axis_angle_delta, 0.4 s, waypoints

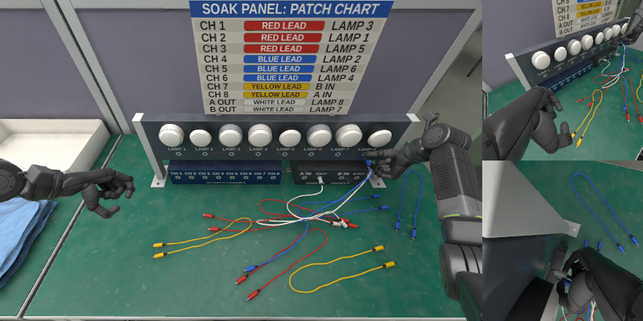R 570 -409 943, 42 76 -50, 1 -55 -83, 8, tips 17 30 107, 18 62 107, 7 45 63, -10 43 56, -22 42 51. L 353 274 1027, -21 -46 -86, -95 32 6, 13, tips 17 -27 106, 18 -66 108, 6 -43 75, -10 -40 66, -22 -39 60. Base. Head 0 47. Camera 71 0 1485, 68 0 -73, 0 -100 0

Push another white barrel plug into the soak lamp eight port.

right position: 0.9 -0.1 0.2; rotation: -0.02 -0.66 -0.75 1.3; gripper: 0.0; thumb: 0.3 2.2 -1.3; index: 0.4 -1.9 -1.0; middle: 0.0 0.0 0.0; ring: 0.0 0.0 0.0; little: 0.1 -0.1 0.1
left position: -0.1 0.0 0.1; rotation: -0.79 -0.61 -0.05 0.1; gripper: 1.3; thumb: 0.0 0.0 0.0; index: 0.0 0.0 0.0; middle: 0.0 0.0 0.0; ring: 0.0 0.0 0.0; little: 0.1 0.0 0.0
base: 0.0 0.0 0.0
